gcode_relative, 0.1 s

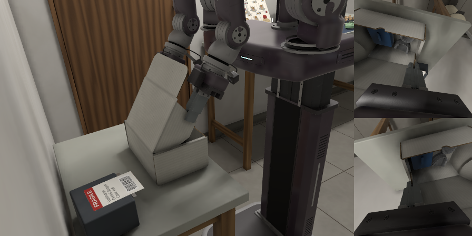R 350 -104 1011, 54 5 -84, -1 100 6, 3. L 348 97 1014, 54 -5 -84, 0 100 -6, 3. Base. Camera 647 672 1346, -37 -81 -46, -89 45 -8

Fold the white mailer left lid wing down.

T1 G91 G1 X0.0 Y0.0 Z0.0 A0.0 B0.0 C0.0 S4.3
T2 G91 G1 X0.3 Y0.5 Z-0.7 A-0.1 B-0.3 C0.2 S15.9
